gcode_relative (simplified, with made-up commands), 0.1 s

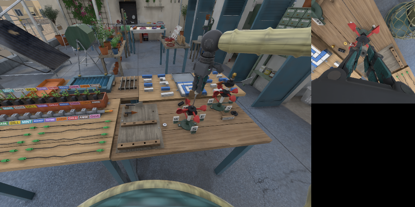R 663 -233 324, 0 0 -100, -67 74 1, 17. Base. Camera 134 -1 676, 75 0 -66, 1 -100 0

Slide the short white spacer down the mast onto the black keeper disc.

G91 G1 X-0.4 Y0.2 Z-3.8 A-0.5 B-0.2 C0.0 S14.8
